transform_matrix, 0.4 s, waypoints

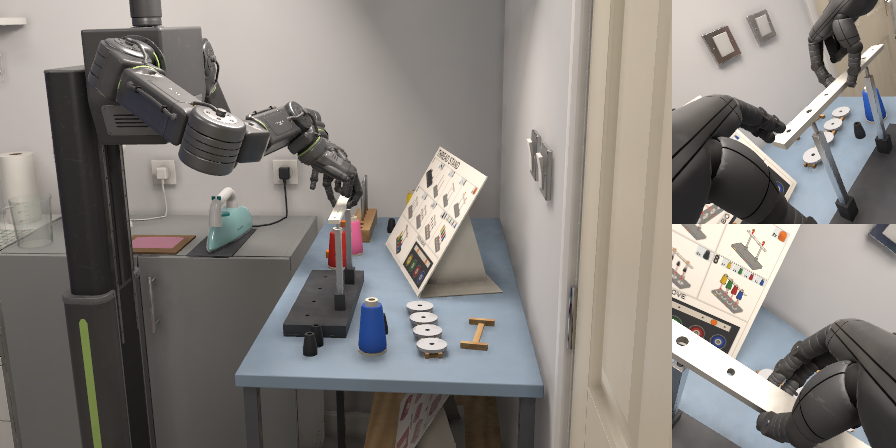R 467 -63 1086, 1 19 -98, 100 1 1, 18, tips 13 22 104, 20 52 105, 5 52 105, -9 36 47, -18 35 43. L 411 110 1094, 5 -47 -88, -79 52 -32, 81, tips 13 11 103, 20 -89 104, 5 -90 105, -8 -34 55, -18 -32 50. Base. Camera 671 -1607 1449, -14 96 -25, 99 13 -3
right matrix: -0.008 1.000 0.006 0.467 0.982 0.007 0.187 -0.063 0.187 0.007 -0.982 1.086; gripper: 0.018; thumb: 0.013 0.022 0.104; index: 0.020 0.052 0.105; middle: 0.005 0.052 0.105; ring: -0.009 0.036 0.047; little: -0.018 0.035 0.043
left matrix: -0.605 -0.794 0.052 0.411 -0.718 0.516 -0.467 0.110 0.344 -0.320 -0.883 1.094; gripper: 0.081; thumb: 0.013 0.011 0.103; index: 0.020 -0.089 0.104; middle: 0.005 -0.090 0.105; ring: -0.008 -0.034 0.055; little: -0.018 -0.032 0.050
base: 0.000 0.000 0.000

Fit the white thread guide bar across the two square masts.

right matrix: -0.018 1.000 0.000 0.468 0.981 0.018 0.193 -0.063 0.193 0.004 -0.981 1.081; gripper: 0.003; thumb: 0.013 0.032 0.102; index: 0.019 0.047 0.103; middle: 0.005 0.047 0.103; ring: -0.009 0.035 0.047
left matrix: -0.605 -0.794 0.052 0.411 -0.718 0.517 -0.466 0.110 0.343 -0.320 -0.883 1.094; thumb: 0.013 0.010 0.103; ring: -0.009 -0.034 0.055
